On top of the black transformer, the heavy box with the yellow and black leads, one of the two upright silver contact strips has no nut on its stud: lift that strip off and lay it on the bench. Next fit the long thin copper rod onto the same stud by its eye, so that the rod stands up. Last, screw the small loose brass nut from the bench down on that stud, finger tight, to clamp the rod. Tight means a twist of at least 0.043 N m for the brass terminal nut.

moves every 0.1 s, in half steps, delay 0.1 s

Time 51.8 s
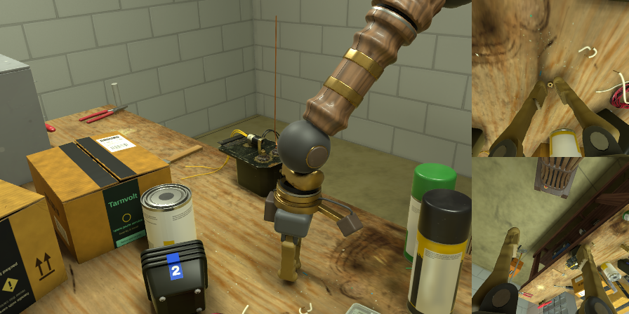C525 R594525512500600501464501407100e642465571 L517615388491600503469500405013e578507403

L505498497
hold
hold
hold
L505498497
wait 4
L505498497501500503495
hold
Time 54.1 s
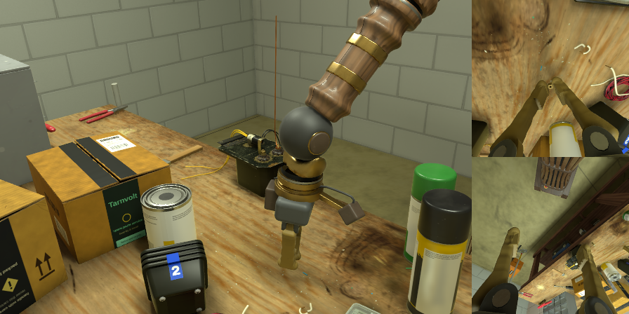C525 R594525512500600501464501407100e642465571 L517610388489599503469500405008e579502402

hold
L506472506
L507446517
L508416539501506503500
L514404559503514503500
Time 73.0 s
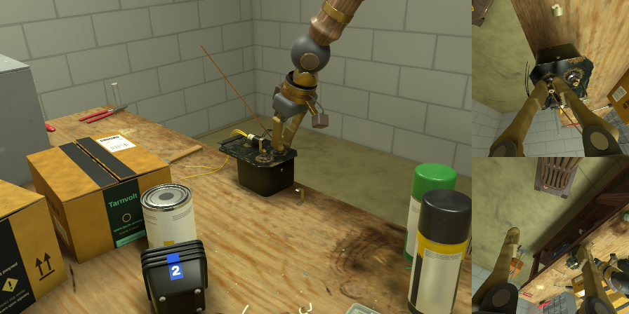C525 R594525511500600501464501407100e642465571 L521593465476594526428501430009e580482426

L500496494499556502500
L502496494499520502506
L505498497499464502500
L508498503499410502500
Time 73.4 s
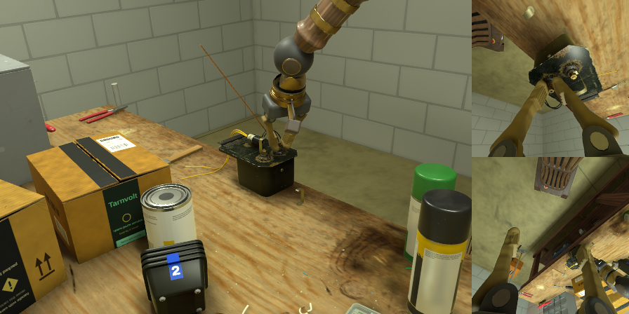C525 R594525512500600501464501407100e642465571 L520593464490594534405501470015e579489417

L507498504499374502500
L506496502499364502500
L503496497499398502500
L501496496499448502493
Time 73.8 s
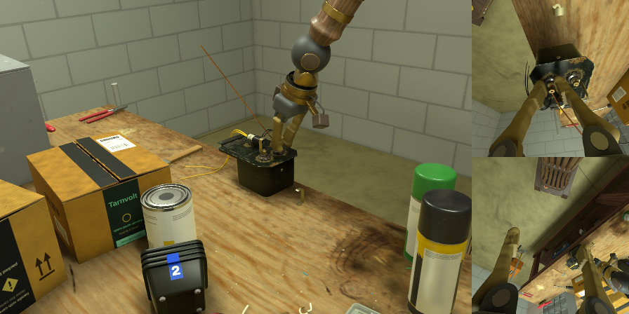C525 R594525512500600501464501407100e642465571 L521593465473594523436501423015e581480432

L502498494500510500500
L503498492500558500500
L501498492500592500500
L500498494499608502500e467578403
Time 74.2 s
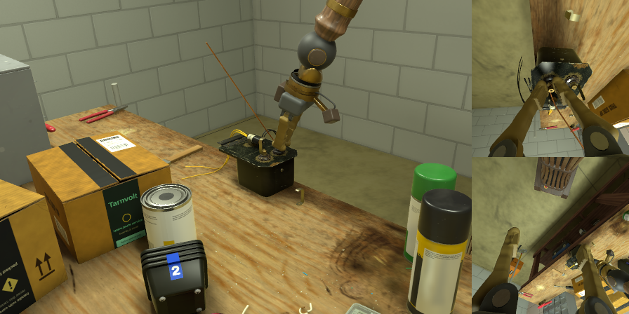C525 R594525512500600501464501407100e642465571 L521593465471594520445501416009e582479436

L500498494499604502500
L501498492499588502500
L503498492499558502500
L503498492499522502506
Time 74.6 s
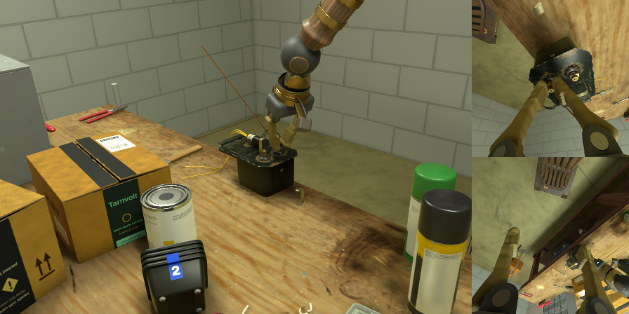C525 R594525512500600501464501407100e642465571 L520593465486593533409501459009e579487419

L505498497499464502500
L506498500499410502500
L507498504499372502500
L506496502497364501500
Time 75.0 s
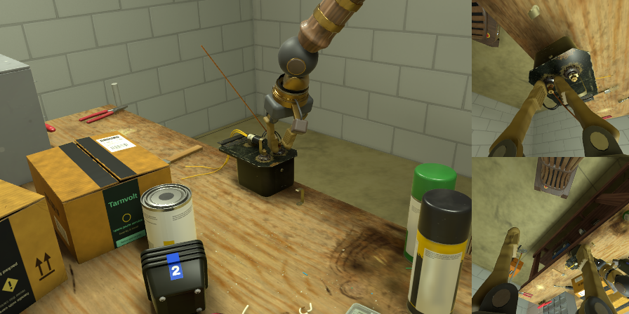C525 R594525511500600501464501407100e642465571 L520593464486593533408501460015e580486420

L503496497499398502500
L502494494499448502493
L502496494500510500500
L502498494500560500500
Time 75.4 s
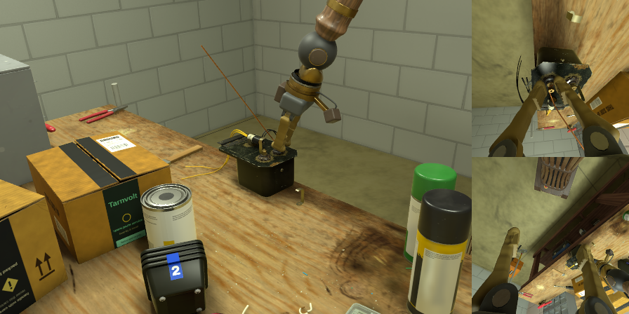C525 R594525512500600501464501407100e642465571 L521593465468593516455500411015e583478440

L500498494500594500500
L500498494500608500500
L500498494499602502500
L500498494499586502500
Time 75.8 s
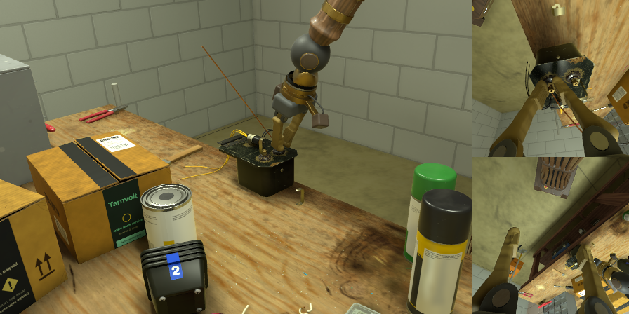C525 R594525511500600501464501407100e642465571 L521593465478594528423501436009e580482426

L500496494501556503500
hold
L502496494499510502500
hold
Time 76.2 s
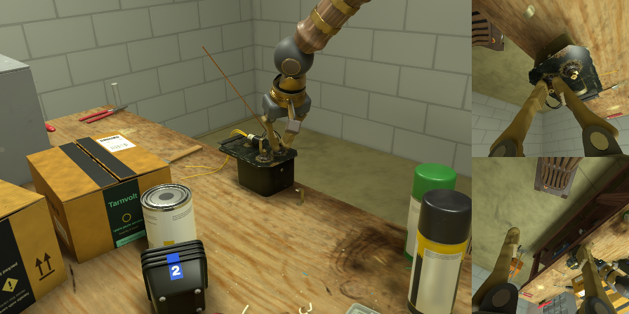C525 R594525512500600501464501407100e642465571 L520593465490593534405501469009e579490416

hold
hold
L504498499499452502506
L508498503499406502500
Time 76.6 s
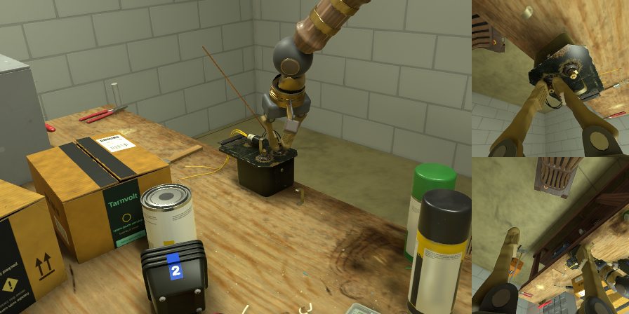C525 R594525512500600501464501407100e642465571 L520593465491593534404501472009e579490416

L509498503499368502500
L508496503499362502500
L503496497499398502500
L501496496499448502493
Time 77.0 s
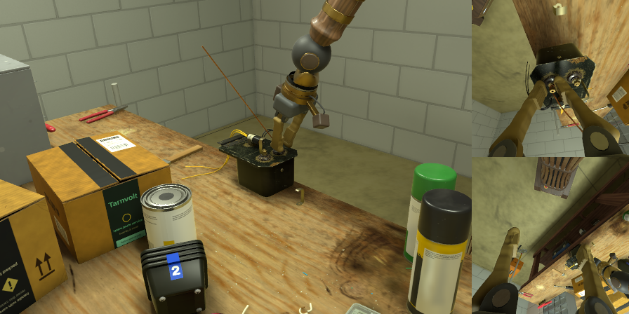C525 R594525512500600501464501407100e642465571 L521593465473594523436500423015e581480432

L502496494500510500500
L502498494500558500500
L501498496500592500500e467564404
L502498494500608500500
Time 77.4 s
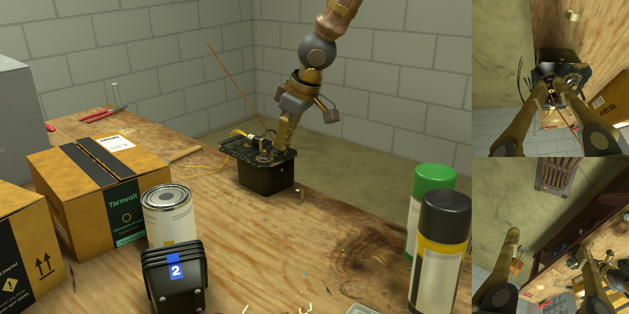C525 R594525512500600501464501407100e642465571 L521593465471593520445501416010e582479435

L502498494499602502500
L502498494499588502500
L504496495499556502500
L504496495499522502506
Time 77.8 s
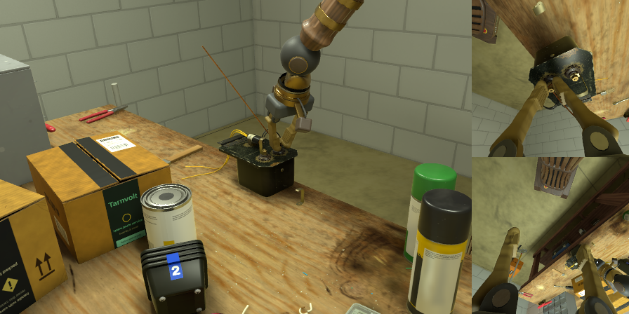C525 R594525512500600501464501407100e642465571 L520593465486593533409501459009e579487419

L505498497499464502500
L506498500499410502500
L507498504499372502500
L506496502499364502500
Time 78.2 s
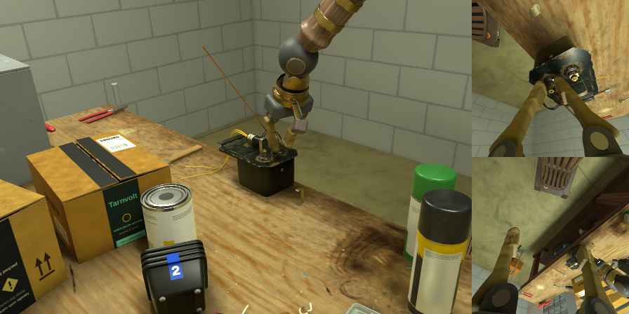C525 R594525511500600501464501407100e642465571 L521593465484593532412501453015e580486420

L503494497499398502500
L502494494499448502493
L502496494499510502500
L502500494500560500500
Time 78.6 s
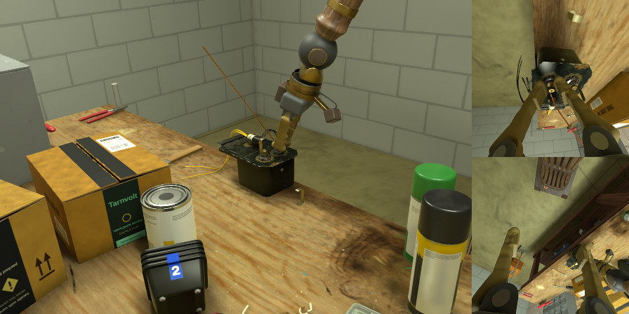C525 R594525512500600501464501407100e642465571 L521593465468593516455500411013e583478440

L502500494500594500500
L502500494500608500500
L502498494499602502497
L502498494499586502500
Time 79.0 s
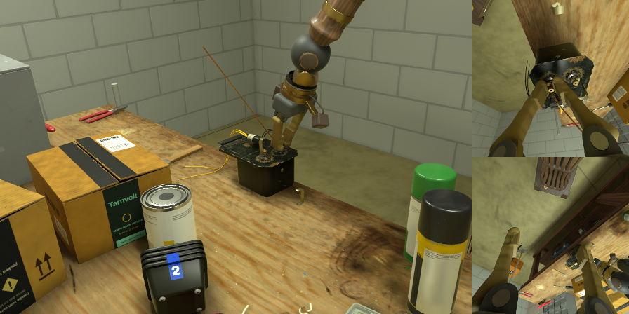C525 R594525511500600501464501407100e642465571 L521593465478593528423501436009e580483425

L502498494499558502500
L504498495499522502506
L505498497499464502500
L507500498499412502500
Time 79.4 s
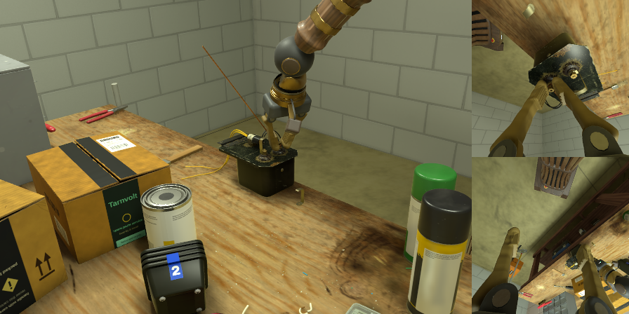C525 R594525512500600501464501407100e642465571 L520593465490593534405501469009e579490416

L508498503497374501500
L506496502497364501500
L503494499499398502500
L501494496499448502494
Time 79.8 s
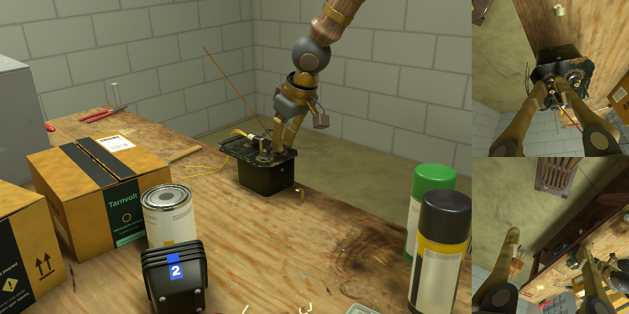C525 R594525512500600501464501407100e642465571 L521594465473594523436501423015e581480431

L500496494499510502500
L503498492500558500500
L502500494500592500497e464566399
L502498494500608500500
